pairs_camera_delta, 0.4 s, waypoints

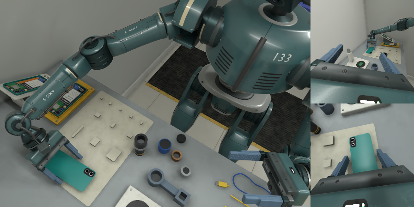R -275 205 745, 51 73 46, -48 68 -55, 83. L 191 160 525, -100 -6 0, 3 -55 84, 110. Base. Camera 773, 11 -58 -81

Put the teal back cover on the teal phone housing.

R: position x=+0 y=+1 z=+1 rotation rx=-0.1 ry=+0.0 rz=+0.0 grip=-14 | L: position x=+0 y=+0 z=+0 | base forward=+0 left=+0 turn_left=+0.0
